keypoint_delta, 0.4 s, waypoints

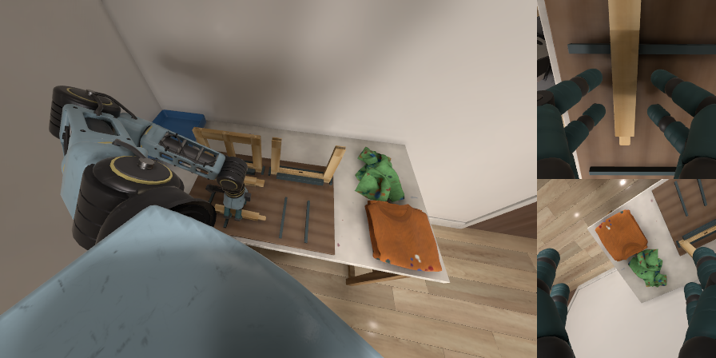R 355 46 99, 0 100 0, -76 0 65, 112, tips 19 -66 131, 19 66 131, -19 66 131, -19 -66 131. L -113 596 272, -9 100 2, 19 0 98, 41, tips 18 29 131, 19 -29 131, -19 -28 131, -19 29 131. Base. Head 41 56. Camera 661, 0 83 56, 100 0 0

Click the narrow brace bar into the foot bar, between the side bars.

R500500500501501501501500501 L498530499497499496498499505t500500500i500500500m500500500r500500500 B500500500 E499500
